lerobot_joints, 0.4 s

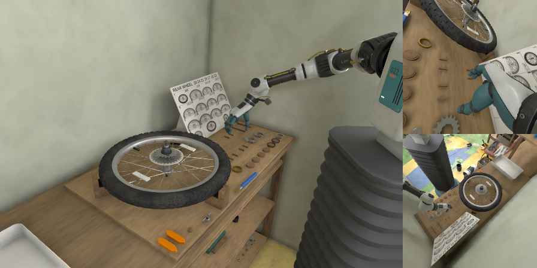R joints -20 73 75 112 -40 -58, 329 -598 879, 1 -1 -100, 93 37 1, 84, tips 15 -3 124, 24 96 125, 7 96 125, -10 40 66, -21 40 59. Torso joints 444. Base. Camera 559 646 1477, -4 -89 -45, -100 2 4
{"j1.pos": -20.0, "j2.pos": 72.9, "j3.pos": 75.5, "j4.pos": 112.1, "j5.pos": -39.7, "j6.pos": -58.2, "grip.pos": 88, "thumb_x.pos": 15.1, "thumb_y.pos": -2.8, "thumb_z.pos": 124.2, "index_x.pos": 24.2, "index_y.pos": 96.2, "index_z.pos": 125.2, "middle_x.pos": 6.6, "middle_y.pos": 96.4, "middle_z.pos": 125.3, "ring_x.pos": -10.0, "ring_y.pos": 40.4, "ring_z.pos": 65.9, "little_x.pos": -21.0, "little_y.pos": 39.6, "little_z.pos": 59.3, "t1.pos": 444.0, "forward.pos": 0.0, "left.pos": 0.0, "turn_left.pos": 0.0}

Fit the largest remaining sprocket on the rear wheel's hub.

{"j1.pos": -18.8, "j2.pos": 69.9, "j3.pos": 57.6, "j4.pos": 125.9, "j5.pos": -48.9, "j6.pos": -81.5, "grip.pos": 87, "thumb_x.pos": 15.2, "thumb_y.pos": -2.7, "thumb_z.pos": 124.2, "index_x.pos": 24.2, "index_y.pos": 96.3, "index_z.pos": 125.2, "middle_x.pos": 6.6, "middle_y.pos": 96.5, "middle_z.pos": 125.3, "ring_x.pos": -10.0, "ring_y.pos": 40.4, "ring_z.pos": 66.0, "little_x.pos": -20.7, "little_y.pos": 39.6, "little_z.pos": 59.3, "t1.pos": 444.0, "forward.pos": 0.0, "left.pos": 0.0, "turn_left.pos": 0.0}
